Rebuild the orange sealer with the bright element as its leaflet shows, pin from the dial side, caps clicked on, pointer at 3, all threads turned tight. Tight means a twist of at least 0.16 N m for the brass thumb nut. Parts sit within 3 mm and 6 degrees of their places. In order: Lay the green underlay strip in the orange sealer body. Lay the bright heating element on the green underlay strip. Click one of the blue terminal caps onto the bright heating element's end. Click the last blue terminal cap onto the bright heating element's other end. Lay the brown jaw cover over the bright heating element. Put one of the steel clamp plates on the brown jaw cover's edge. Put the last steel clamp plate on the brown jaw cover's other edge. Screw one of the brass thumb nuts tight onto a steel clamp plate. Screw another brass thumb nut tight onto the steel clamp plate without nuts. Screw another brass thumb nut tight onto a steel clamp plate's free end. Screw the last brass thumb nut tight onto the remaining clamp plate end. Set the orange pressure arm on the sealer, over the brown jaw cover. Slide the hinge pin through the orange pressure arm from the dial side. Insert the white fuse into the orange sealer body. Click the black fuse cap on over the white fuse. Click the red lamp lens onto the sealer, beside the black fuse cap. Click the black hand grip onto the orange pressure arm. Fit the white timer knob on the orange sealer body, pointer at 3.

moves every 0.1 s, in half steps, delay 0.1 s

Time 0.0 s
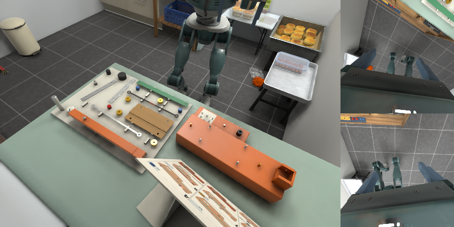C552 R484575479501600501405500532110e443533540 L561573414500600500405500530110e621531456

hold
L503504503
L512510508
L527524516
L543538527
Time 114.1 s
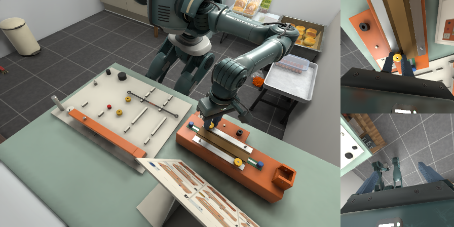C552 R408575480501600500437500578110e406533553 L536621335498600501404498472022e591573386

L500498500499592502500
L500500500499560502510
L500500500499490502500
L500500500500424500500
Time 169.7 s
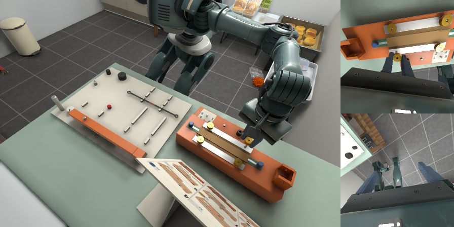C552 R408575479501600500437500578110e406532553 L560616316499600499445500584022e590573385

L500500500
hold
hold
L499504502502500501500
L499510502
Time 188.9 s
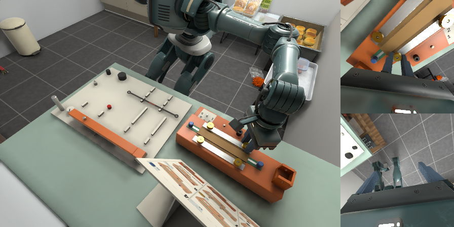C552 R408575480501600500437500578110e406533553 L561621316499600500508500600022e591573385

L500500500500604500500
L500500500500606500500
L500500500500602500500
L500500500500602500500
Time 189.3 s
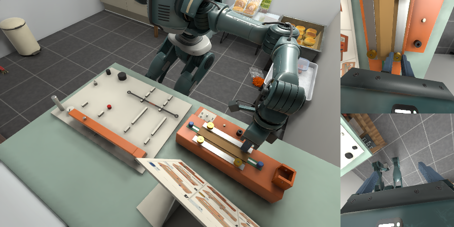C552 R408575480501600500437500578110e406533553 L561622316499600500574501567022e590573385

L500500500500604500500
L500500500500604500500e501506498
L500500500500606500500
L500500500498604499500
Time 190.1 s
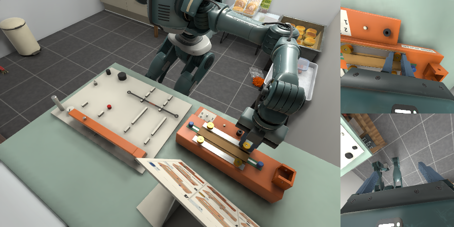C552 R408575479501600500437500578110e406532553 L561622316499600500571501430022e590573385

L500500500500586500500
L500500500500566500500
L500500500500556500500
L500498500500554500500
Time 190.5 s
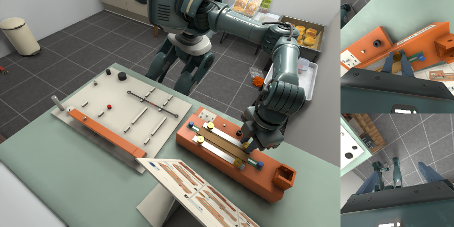C552 R408575480501600500437500578110e406532553 L561622316499600500516500401022e590573385

L500498500500554500500
L500498500500556500500
L500498500500558500500e502504501
L500498500500558500500
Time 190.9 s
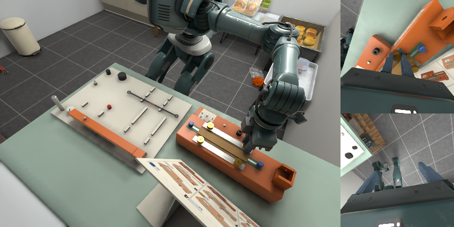C552 R408575479501600500437500578110e406532553 L561622316499600500477500403022e590572385

L500498500500556500500
L500498500500552500500
L500500500500496500500
hold
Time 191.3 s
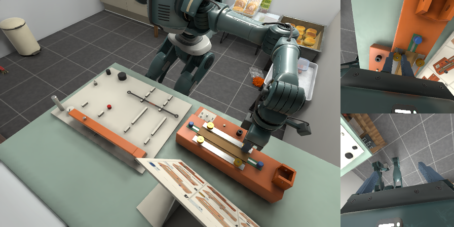C552 R408575479501600500437500578110e406532553 L561622316499600500441500419022e590573385

hold
hold
hold
L500500500500510500500
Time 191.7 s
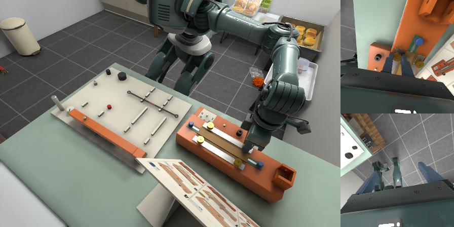C552 R408575480501600500437500578110e406532553 L561622316499600500450500414021e590573385

L500500500500522500500
L500500500500526500500
L500500500500522500500
L500500500500514500500
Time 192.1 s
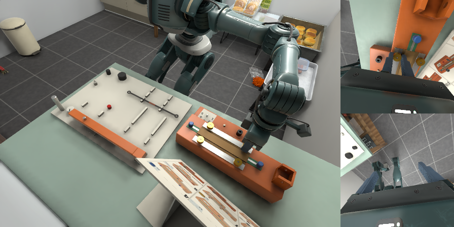C552 R408575480501600500437500578110e406532553 L561622316499600500440500420022e590573385

hold
hold
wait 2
L500500500500502500510
hold
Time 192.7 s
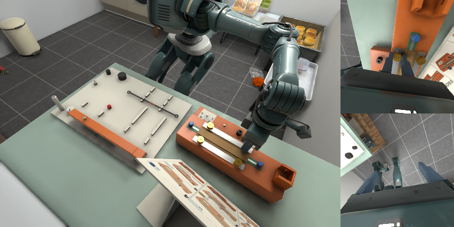C552 R408575480501600500437500578110e406532553 L561622316499600500437499423022e590573385

hold
hold
L500494500
L500482500
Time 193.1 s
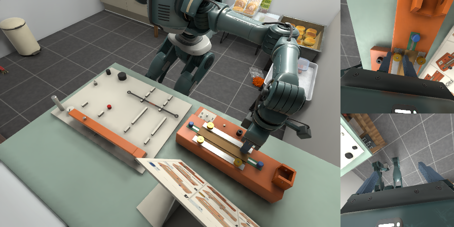C552 R408575480501600500437500578110e406532553 L561621316499600500436499423032e590573385

L486464503500488500500
L462450504500464500500
L435450505500440500512
L414462508503420499500
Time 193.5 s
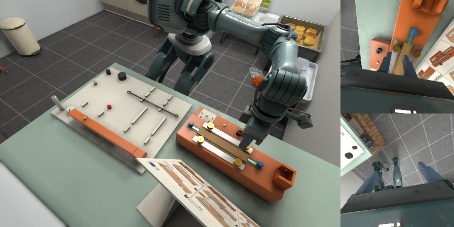C552 R408575480501600500437500578110e406532553 L555613317499600500450499413032e589573384

L402478511503410499500
L398488510502406497500
L401494510500406496500
L402500508499406497500
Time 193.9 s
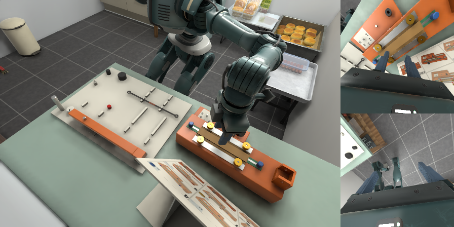C552 R408575480501600500437500578110e406532553 L535608319500600501512501401044e579577376

L404502509498406499500e447506471
L404504509498406499500e443504475
L402506508498408499500e435510475
L401510510501408498500e429514478
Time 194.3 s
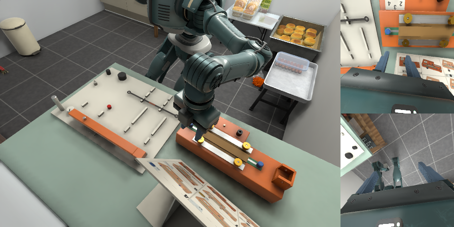C552 R408575480501600500437500578110e406532553 L514609321500600501572500431044e567579370

L402512511501406498500e429506480
L402514511500406500500e432500484
L402518508498408499500e428498486
L401520510498406496500e423496490
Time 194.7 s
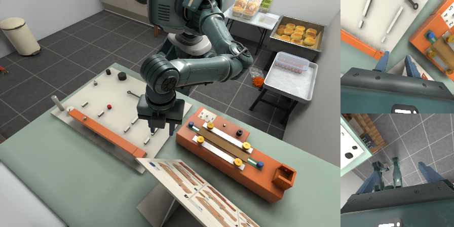C552 R408575480501600500437500578110e406532553 L493611323500600502600500492044e552581366

L404522509498408496500e418500494
L401526510499406497500e413506501
L408534509499410497500e420506505
L415540509498418496500e422510509
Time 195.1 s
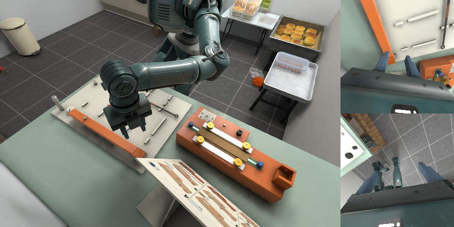C552 R408575480501600500437500578110e406532553 L473616325501600503583497556044e534581365

L434538507499436497500
L459532504500462500500
L481522500500482500500
L496510500500494500500
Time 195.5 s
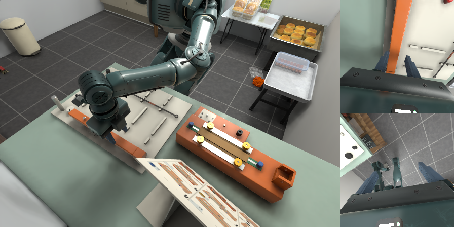C552 R408575479501600500437500578110e406532553 L460624326502600503555496584044e521583367

L500502500
hold
hold
L497506493497500501500
L496514488496500502500
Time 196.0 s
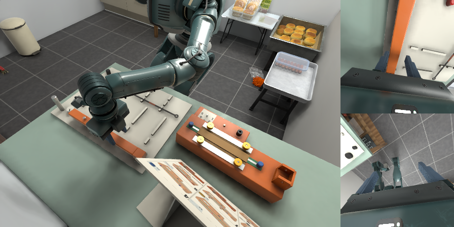C552 R408575480501600500437500578110e406532553 L460624326502600503554496584044e520583367

L498524489
L500526496
L500524500
L499518502
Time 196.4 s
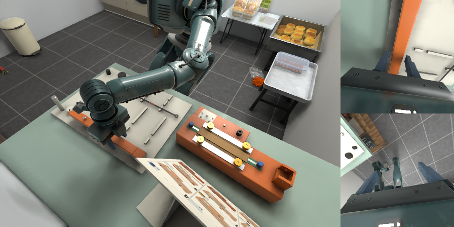C552 R408575479501600500437500578110e406532553 L460629324501600502554498584044e520585367

L500510500
L500504500
L500502500
L500502500500500500460
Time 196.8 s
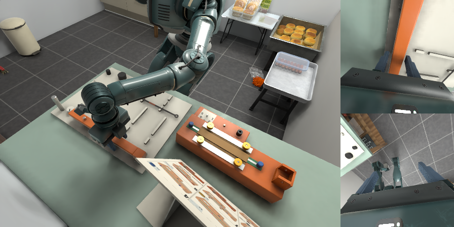C552 R408575480501600500437500578110e406532553 L460631324501600502554498584044e520586367

L500500500500500500460
L500500500500500500460
L500500500500500500466
hold
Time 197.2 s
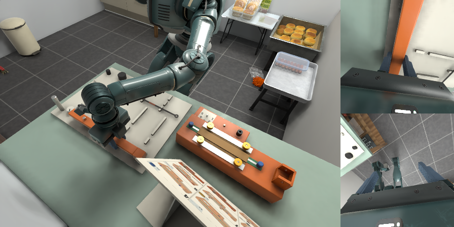C552 R408575480501600500437500578110e406532553 L460631324501600501554498584030e520586367

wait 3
L502488501
L506474502
L524452504
L546436506
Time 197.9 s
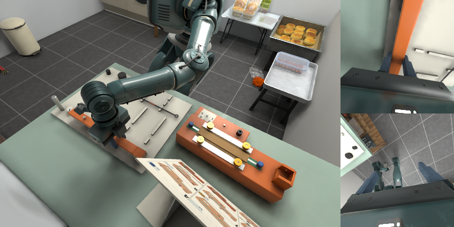C552 R408575479501600500437500578110e406532553 L460629325502600501554498584030e520585367

L571434508
L586444508501502503500
L597454505
L599462505499502502500
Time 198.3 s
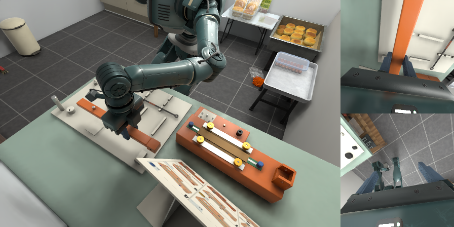C552 R408575479501600500437500578110e406532553 L474617326501600501554499584030e535582365

L604468501
L605472496502502501500
L604476494502502501500
L604480491
